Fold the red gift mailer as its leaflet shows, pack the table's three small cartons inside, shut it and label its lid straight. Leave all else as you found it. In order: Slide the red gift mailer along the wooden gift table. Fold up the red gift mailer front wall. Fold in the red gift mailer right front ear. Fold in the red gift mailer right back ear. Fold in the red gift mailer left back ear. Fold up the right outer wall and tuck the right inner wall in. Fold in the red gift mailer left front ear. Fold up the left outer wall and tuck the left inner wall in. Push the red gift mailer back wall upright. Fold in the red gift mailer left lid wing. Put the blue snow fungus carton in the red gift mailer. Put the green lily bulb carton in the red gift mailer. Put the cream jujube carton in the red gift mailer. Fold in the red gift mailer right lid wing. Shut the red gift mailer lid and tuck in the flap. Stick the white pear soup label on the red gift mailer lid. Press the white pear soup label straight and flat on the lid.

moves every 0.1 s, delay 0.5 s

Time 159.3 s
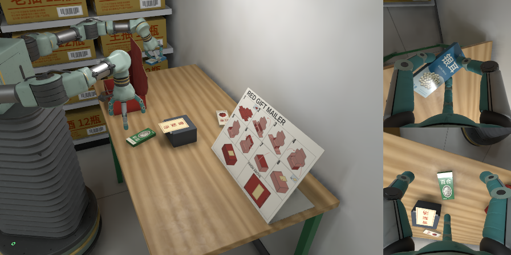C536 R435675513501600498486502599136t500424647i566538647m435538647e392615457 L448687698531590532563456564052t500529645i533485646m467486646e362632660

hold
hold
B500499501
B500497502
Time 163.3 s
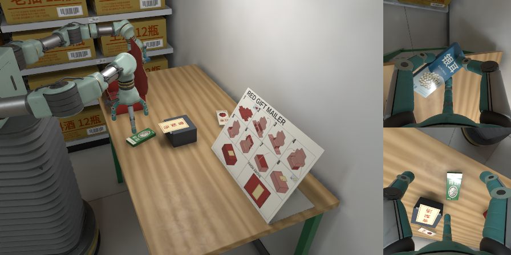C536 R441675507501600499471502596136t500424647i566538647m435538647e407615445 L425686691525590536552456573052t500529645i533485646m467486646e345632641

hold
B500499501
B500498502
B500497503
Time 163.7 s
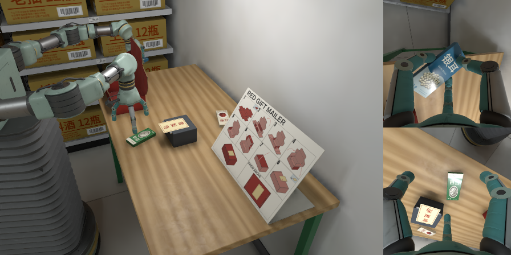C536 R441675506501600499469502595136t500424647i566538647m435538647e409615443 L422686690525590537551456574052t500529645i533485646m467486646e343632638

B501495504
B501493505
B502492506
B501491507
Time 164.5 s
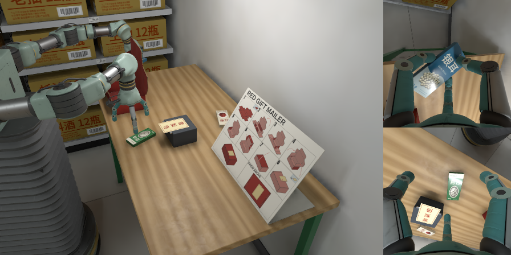C536 R442675505501600498468502595136t500424647i566538647m435538647e411615442 L420687690524590537549456575052t500529645i533485646m467486646e342632636

B502489509
B502490508
B502491508
B501491507
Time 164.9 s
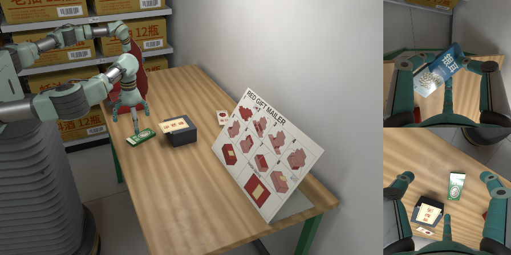C536 R443675505501600498466502594136t500424647i566538647m435538647e413615441 L417687688523590537548456576052t500529645i533485646m467486646e340632633

B501492506
B501494505
B501496504
B501497503
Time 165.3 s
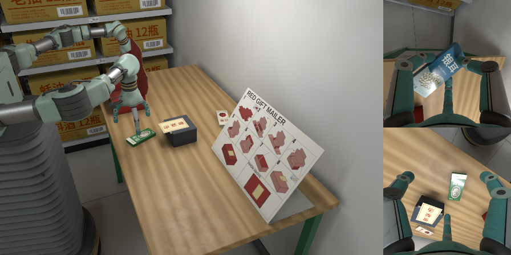C536 R444675504501600499464502593136t500424647i566538647m435538647e415615439 L413686687522590538546456577052t500529645i533485646m467486646e338632630

hold
B500498501
B500496502
B501494505
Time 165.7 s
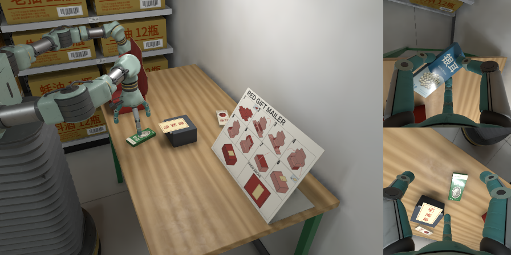C536 R445675503501600499462502593136t500424647i566538647m435538647e417615438 L411686685522590538545456578052t500529645i533485646m467486646e337632627

B502492506
B502491507
B501492506
B501494505
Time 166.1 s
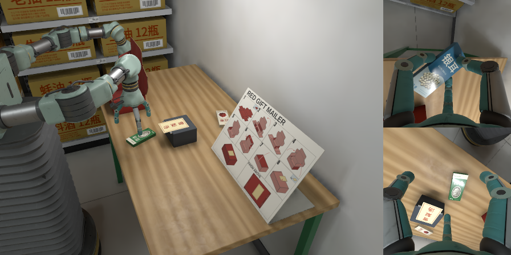C536 R445675503501600498462502592136t500424647i566538647m435538647e418615438 L410687686522590538544456578052t500529645i533485646m467486646e336632627

hold
hold
hold
hold
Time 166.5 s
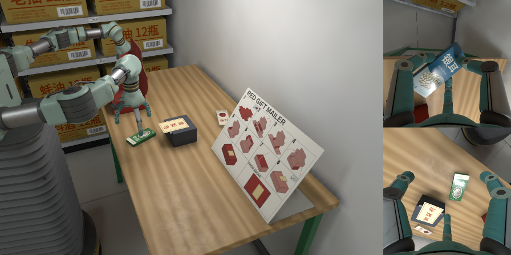C536 R446675502501600499460502592136t500424647i566538647m435538647e420615437 L408687684521590539543456579052t500529645i533485646m467486646e335631624

hold
hold
hold
hold
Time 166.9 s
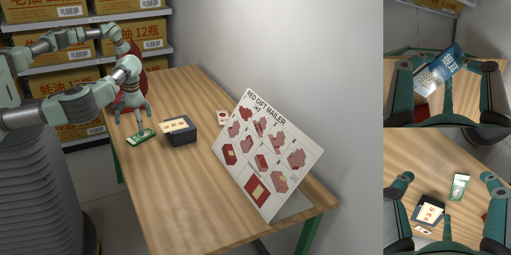C536 R446675502501600499459502591136t500424647i566538647m435538647e421615436 L407687684521590539542456579052t500529645i533485646m467486646e334632623

hold
hold
hold
L499498498
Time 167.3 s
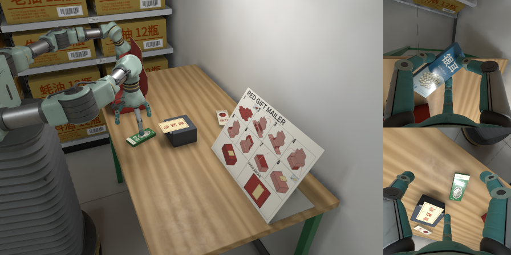C536 R446675502501600499459502591136t500424647i566538647m435538647e421615436 L407687683521590539542456579052t500529645i533485646m467486646e334632623

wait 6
L489495487500507500500
L479493476500515500500
L471491466500522500500
L469490461500525500500
L472490459500525500500
L476490458500525500500
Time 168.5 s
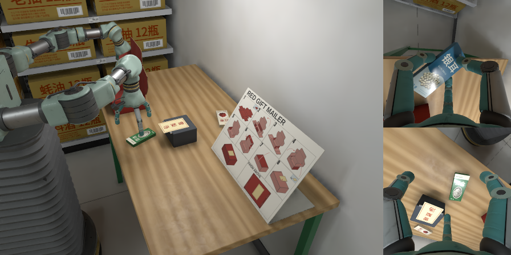C536 R446675502501600499459502591136t500424647i566538647m435538647e421615436 L407687683521590539542456579052t500529645i533485646m467486646e334632623

L479491457499526500500
L481491457499526500500
L483491456499526500500
L486490456500525500500
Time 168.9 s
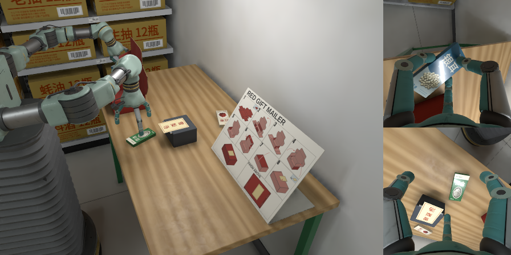C536 R446674502501600499459502591136t500424647i566538647m435538647e421615436 L399685674529590534559456567052t500529645i533485646m467486646e319631626

L489490456500526500500
L491491457500526500500
L493491457499526500500
L496492457499525500500
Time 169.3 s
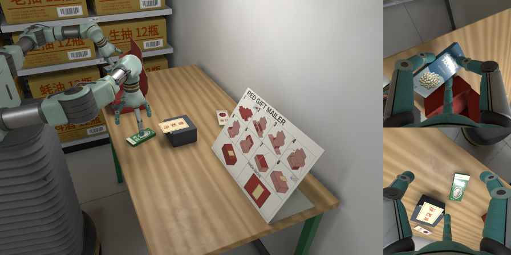C536 R446675502501600499459502591136t500424647i566538647m435538647e421615436 L393682660537590524575456549052t500529645i533485646m467486646e305630627

L498492457499525500500
L500492457500525500500
L502493458500526500500
L504494459500526500500
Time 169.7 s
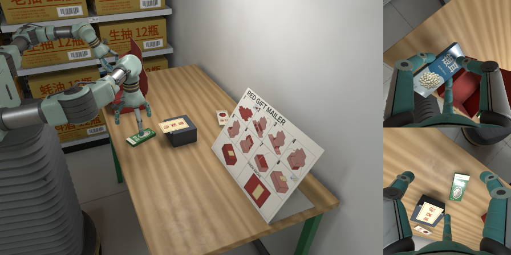C536 R446675502501600499459502591136t500424647i566538647m435538647e421615436 L390680646542590513586456525052t500529645i533485646m467486646e296630626

L507494460500526500500
L509495461500526500500
L510495463500525500500
L512496464500525500500
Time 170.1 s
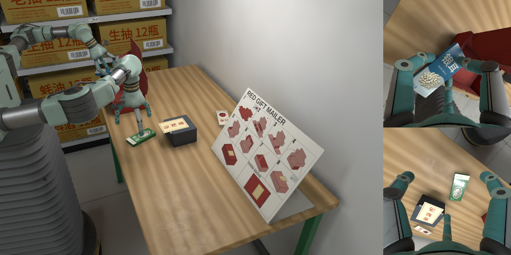C536 R446675502501600499459502591136t500424647i566538647m435538647e421615436 L390678633544590501590456501052t500529645i533485646m467486646e293629625

L514497465499525500500
L515498466499526500500
L517499468500526500500
Re500502503 L518500470500526500500e536499500
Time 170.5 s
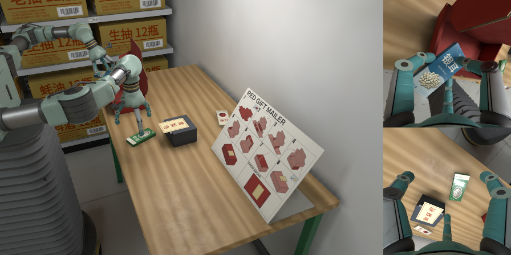C536 R446675502501600499459502591136t500424647i566538647m435538647e421615436 L392677620543590489586456476052t500529645i533485646m467486646e296629626

L520501472500525500500
L521502474500525500500
L523504477500525500500
L524505479500525500500
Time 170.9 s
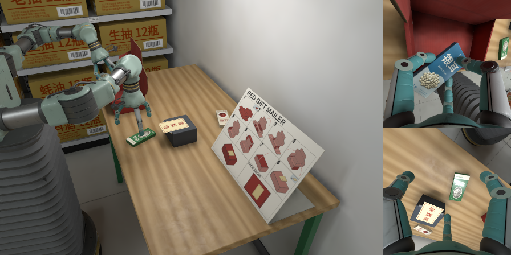C536 R446675502501600499459502591136t500424647i566538647m435538647e421615436 L397677609538590477576456453052t500529645i533485646m467486646e303630626

L525506482500525500500
L524507484500524500500
L518505488500518500500
hold
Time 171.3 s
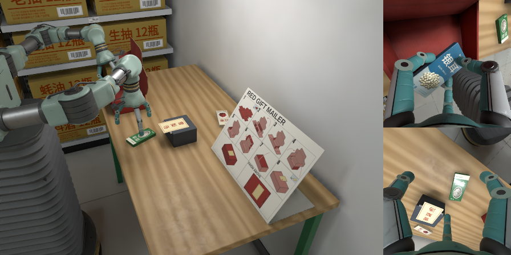C536 R446675502501600499459502591136t500424647i566538647m435538647e421615436 L403678600530590467560456434052t500529645i533485646m467486646e314630626

hold
hold
hold
hold
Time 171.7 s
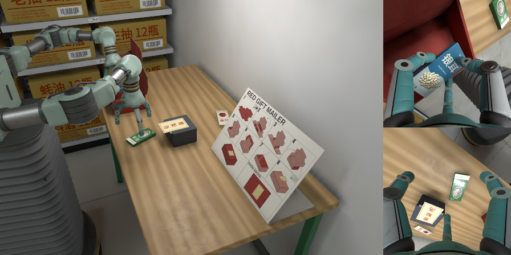C536 R446675502501600499459502591136t500424647i566538647m435538647e421615436 L411680595519590460540456420052t500529645i533485646m467486646e327630625

hold
hold
L499498500
hold
